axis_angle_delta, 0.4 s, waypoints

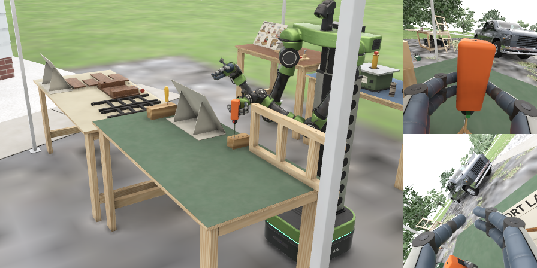R 535 -337 1168, 97 22 -6, 11 -70 -71, 12, tips 0 -15 146, 12 14 147, -12 14 147. L 559 -106 1016, 81 57 -13, 58 -82 1, 35, tips 0 28 145, 12 -24 145, -12 -24 145. Base. Camera 1955 1692 1815, -51 -77 -38, -84 55 0

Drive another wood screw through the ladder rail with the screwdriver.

right position: 0.0 0.0 0.0; gripper: 1.4; thumb: 0.0 0.0 0.0; index: 0.0 0.1 0.0; middle: 0.0 0.0 0.0
left position: 0.0 0.0 6.9; rotation: -0.17 0.99 -0.02 0.4; gripper: 2.0; thumb: 0.0 -3.6 -1.5; index: 0.0 3.0 -1.3; middle: 0.0 3.0 -1.3
base: 0.0 0.0 0.0
